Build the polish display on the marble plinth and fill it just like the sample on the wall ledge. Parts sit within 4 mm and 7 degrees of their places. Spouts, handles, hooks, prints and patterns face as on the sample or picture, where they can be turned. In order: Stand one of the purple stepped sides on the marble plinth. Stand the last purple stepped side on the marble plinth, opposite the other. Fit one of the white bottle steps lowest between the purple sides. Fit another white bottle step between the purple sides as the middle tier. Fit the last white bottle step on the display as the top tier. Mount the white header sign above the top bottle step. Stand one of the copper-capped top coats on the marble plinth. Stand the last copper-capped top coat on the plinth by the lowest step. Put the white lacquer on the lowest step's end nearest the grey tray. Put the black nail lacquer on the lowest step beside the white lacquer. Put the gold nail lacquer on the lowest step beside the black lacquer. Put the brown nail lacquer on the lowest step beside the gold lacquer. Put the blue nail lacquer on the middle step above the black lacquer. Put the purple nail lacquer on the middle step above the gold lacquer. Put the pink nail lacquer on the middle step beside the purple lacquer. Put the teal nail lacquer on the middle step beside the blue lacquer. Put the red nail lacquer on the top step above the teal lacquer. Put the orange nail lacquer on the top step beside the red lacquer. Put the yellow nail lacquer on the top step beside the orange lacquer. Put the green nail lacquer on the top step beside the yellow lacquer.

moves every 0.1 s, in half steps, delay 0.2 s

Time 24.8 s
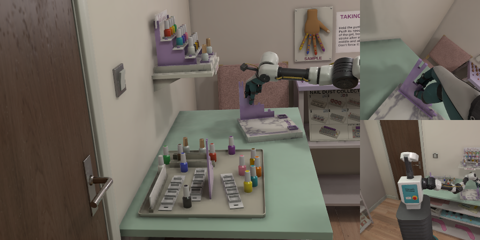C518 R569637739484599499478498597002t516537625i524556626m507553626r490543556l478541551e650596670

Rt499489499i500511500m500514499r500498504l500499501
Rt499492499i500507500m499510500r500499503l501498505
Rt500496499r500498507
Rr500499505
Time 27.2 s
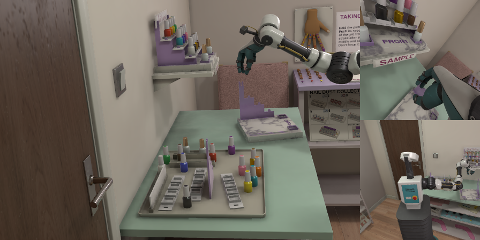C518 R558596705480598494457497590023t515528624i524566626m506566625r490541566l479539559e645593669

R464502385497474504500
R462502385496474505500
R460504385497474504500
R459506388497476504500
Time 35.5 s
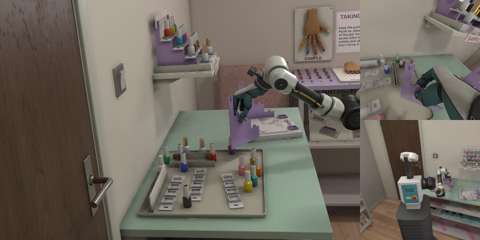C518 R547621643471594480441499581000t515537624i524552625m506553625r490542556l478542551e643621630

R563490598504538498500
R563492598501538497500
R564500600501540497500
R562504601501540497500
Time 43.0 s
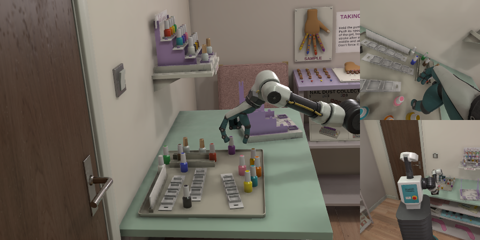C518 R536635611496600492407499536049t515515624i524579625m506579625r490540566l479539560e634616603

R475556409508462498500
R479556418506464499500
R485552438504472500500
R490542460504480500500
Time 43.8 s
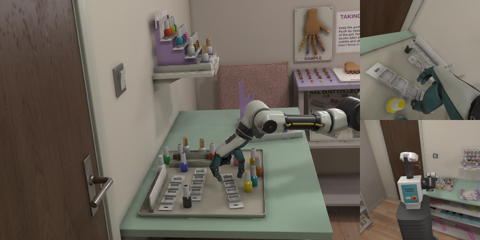C518 R527653585501600500400501497049t515515624i524579625m506579625r490540566l479539560e631610592

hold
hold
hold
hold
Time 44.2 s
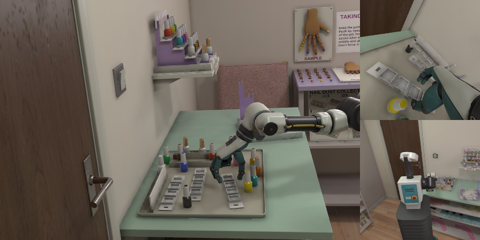C518 R528654585500600500400500497049t515515624i524579625m506579625r490540566l479539560e631611592

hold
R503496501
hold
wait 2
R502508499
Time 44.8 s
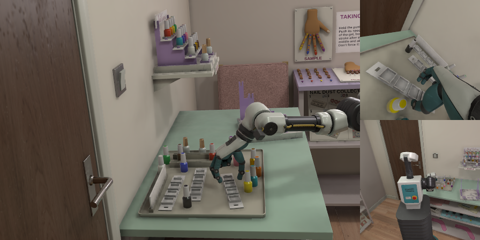C518 R528654586500600500400500497049t515515624i524579625m506579625r490540566l479539560e631611592

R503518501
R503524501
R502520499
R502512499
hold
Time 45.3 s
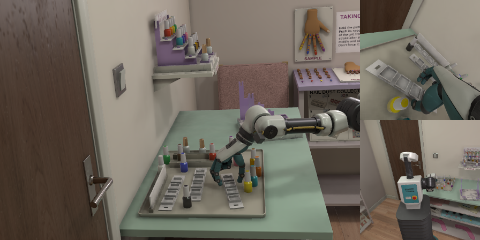C518 R528658586500600500400500497049t515515624i524579625m506579625r490540566l479539560e631611593

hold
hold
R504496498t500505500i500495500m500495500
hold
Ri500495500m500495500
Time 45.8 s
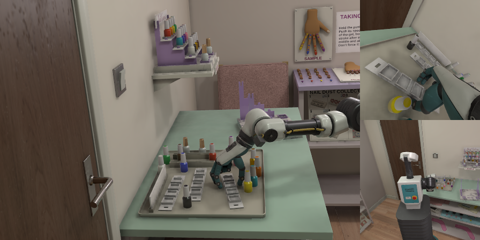C518 R527659586500600500400500497046t515516624i524577625m506577625r490540566l479539560e631611593

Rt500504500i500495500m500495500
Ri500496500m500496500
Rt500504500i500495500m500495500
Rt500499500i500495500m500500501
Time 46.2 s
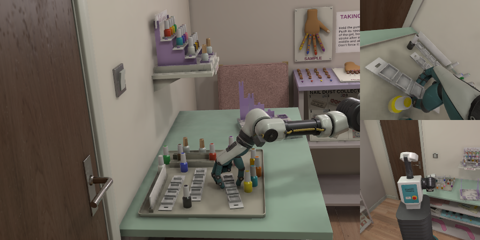C518 R528659586500600500400500497035t515521624i524571625m506571625r490540566l479539560e631611593

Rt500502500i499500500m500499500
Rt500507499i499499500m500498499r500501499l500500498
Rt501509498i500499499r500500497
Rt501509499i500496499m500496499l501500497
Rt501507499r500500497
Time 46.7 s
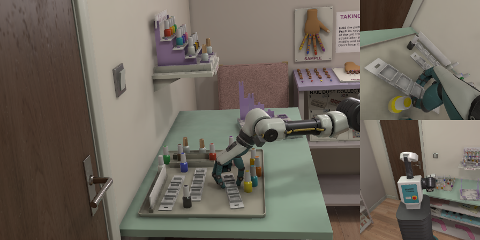C518 R528659586500600500400500497033t515521624i523570626m506570625r490540565l479539559e631611593

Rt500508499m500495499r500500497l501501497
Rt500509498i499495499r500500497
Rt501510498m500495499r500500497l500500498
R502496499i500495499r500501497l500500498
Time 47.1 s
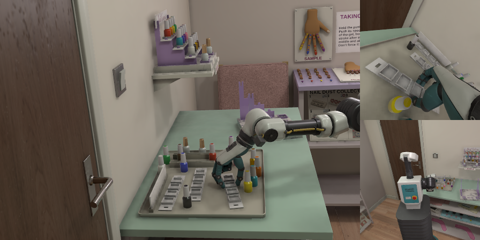C518 R528659586500600500400500497032t515522624i524569625m506569625r490540561l479540555e631611593

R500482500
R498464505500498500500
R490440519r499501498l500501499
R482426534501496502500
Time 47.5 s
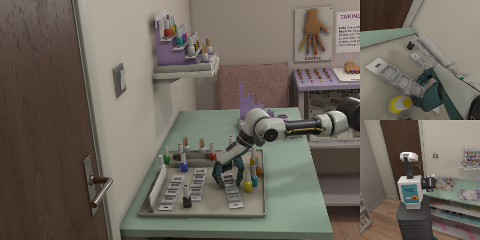C518 R527658586501600500400501497031t515523624i524569625m507569625r490541558l479540553e631611593

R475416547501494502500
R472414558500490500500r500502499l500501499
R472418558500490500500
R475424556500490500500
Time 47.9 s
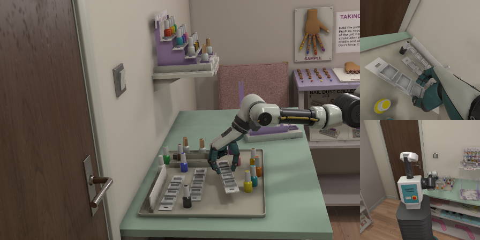C518 R523644593500600501400500494031t515523624i524569625m507569625r490542557l478541552e626605598

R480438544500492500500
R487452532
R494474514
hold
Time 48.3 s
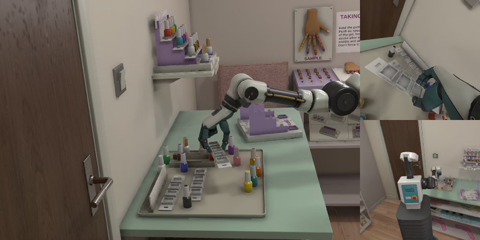C518 R518631604500600500401500488031t515523624i524569625m507569625r490543556l478542551e620597604

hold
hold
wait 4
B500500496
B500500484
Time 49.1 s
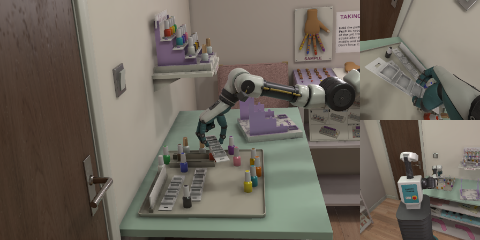C518 R517629605500600500401500488031t515523624i524569625m507569625r490543556l478542551e619596604

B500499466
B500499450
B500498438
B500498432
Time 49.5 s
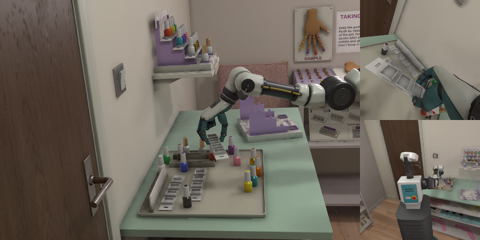C518 R520629617500600501400500494031t515523624i524569625m507569625r490543556l478542551e623596612

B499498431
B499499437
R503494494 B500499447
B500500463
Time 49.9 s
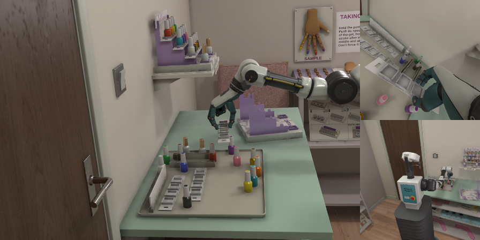C518 R533629653500600500401500513031t515523624i524569625m507569625r490543556l478542551e633596628

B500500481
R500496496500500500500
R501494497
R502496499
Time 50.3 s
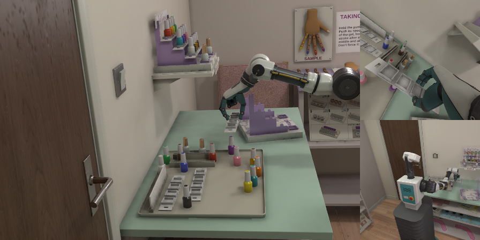C518 R542629668500600500403500522031t515523624i524569625m507569625r490543556l478542551e638596633

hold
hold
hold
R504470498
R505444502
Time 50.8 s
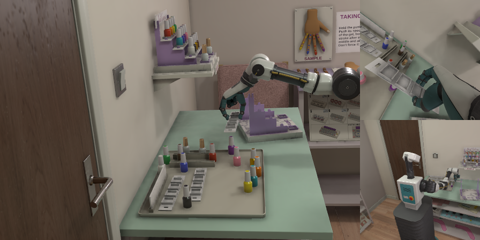C518 R542629668500600500402500522031t515523624i524569625m507569625r490543556l478542551e638596633

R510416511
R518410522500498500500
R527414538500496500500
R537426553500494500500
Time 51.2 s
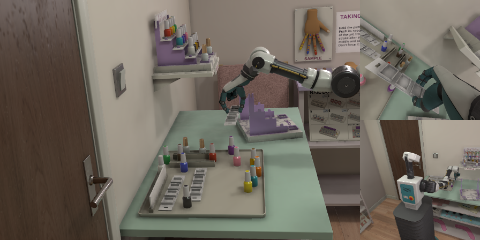C518 R543619670500600500402500522031t515523624i524569625m507569625r490543556l478542551e636593635

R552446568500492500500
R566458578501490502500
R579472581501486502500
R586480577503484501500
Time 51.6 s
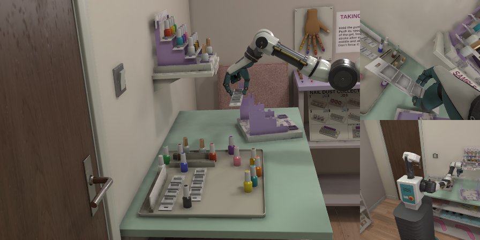C518 R551606681499600500402499518031t515523624i524569625m507569625r490543556l478542551e640591645

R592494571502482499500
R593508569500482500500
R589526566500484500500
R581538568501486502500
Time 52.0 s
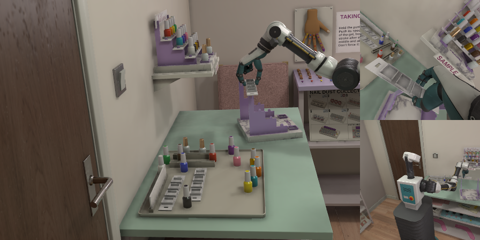C518 R567604697499600502400498507031t515523624i524569625m507569625r490543556l478542551e652596661

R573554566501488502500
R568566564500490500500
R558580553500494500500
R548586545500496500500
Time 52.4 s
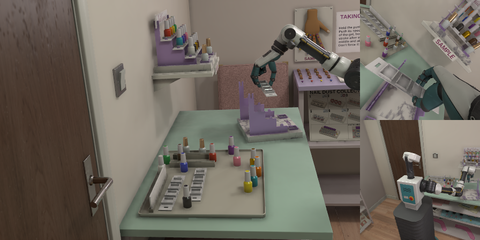C518 R582613710497600502400497497031t515523624i524569625m507569625r490543556l478542551e670599674

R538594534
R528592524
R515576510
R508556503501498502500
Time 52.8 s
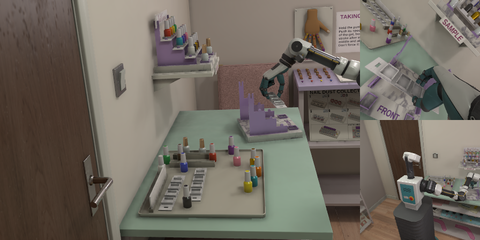C518 R592633720498600502400498495031t515523624i524569625m507569625r490543556l478542551e680603677

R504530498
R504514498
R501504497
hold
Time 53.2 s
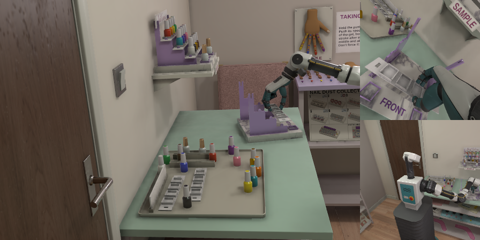C518 R592642721497600502400497494031t515523624i524569625m507569625r490543556l478542551e681605676

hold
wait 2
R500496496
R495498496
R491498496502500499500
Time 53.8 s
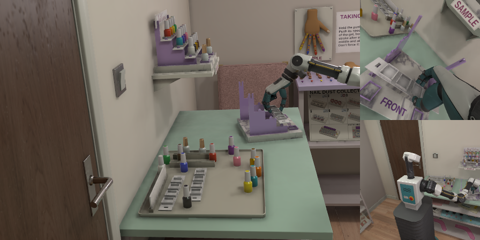C518 R592642721497600502400497494031t515523624i524569625m507569625r490543556l478542551e681605676

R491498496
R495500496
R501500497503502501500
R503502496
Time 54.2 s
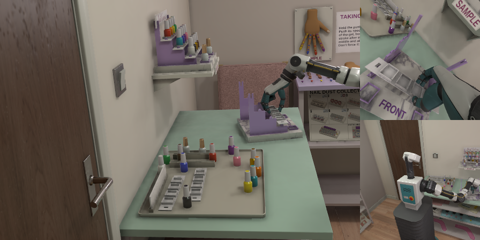C518 R590643720497600503400498494031t515523624i524569625m507569625r490543556l478542551e679606674

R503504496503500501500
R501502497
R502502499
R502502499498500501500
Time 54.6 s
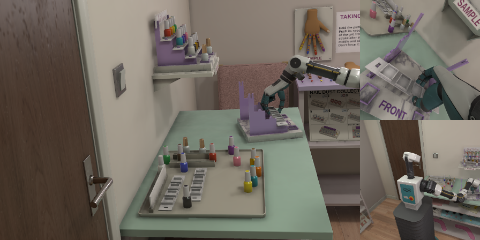C518 R590644720497600504400497494031t515523624i524569625m507569625r490543556l478542551e679606674

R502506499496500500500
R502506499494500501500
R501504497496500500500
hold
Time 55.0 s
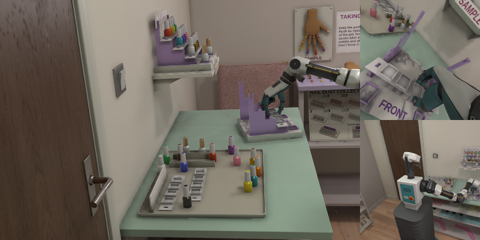C518 R590646721497600502400497494031t515523624i524569625m507569625r490543556l478542551e678606674

R503498496
hold
hold
hold
Rt501507499i499496499m499497499
